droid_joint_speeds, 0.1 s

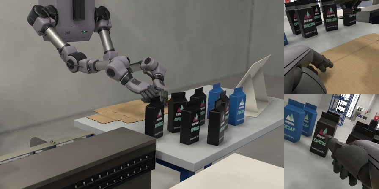R joints 44 -9 57 13 -51 -2, 752 -104 886, 20 35 -92, 97 9 24, 0, tips 64 96 80, 23 62 93, 5 63 97, -12 59 92, -30 54 79. L joints 23 -5 84 32 -71 -10, 601 93 820, -6 -49 -87, -94 31 -11, 96, tips 16 9 123, 26 -104 125, 5 -107 125, -16 -108 121, -40 -102 103. Torso joints 426. Base. Camera 1880 -1417 1354, -65 72 -24, 74 67 3

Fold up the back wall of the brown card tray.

[-0.01, 0.00, 0.01, 0.00, 0.00, 0.00, 1.00, 0.000, 0.000, 0.000, 0.000, 0.000, 0.000, 0.000, 0.000, 0.000, 0.000, 0.000, 0.000, 0.000, 0.000, 0.000, -0.57, -0.12, 0.74, -0.29, 0.03, 0.29, 0.00, 0.000, 0.000, 0.000, 0.000, 0.000, 0.000, 0.000, 0.000, 0.000, -0.001, 0.013, -0.002, 0.000, 0.000, 0.000, 0.000, 0.000, 0.000, 0.00]
